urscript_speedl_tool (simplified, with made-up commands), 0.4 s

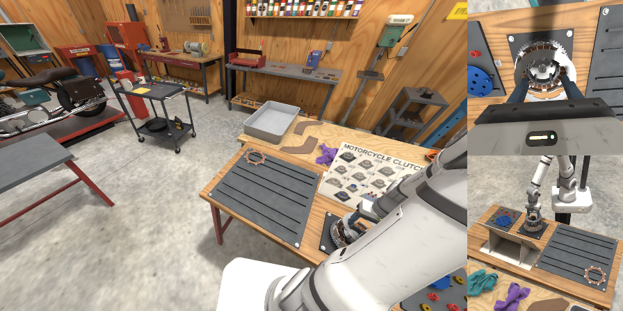R 491 602 253, 0 100 0, -85 0 53, 69. Base. Camera 1584, 0 68 74, 100 0 0

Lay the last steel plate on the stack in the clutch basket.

speedl(in_tool([0.003, -0.015, 0.000, 0.00, -0.01, 0.01]), a=5)
rq_move(88)
set_base([0.000, 0.000, 0.000])
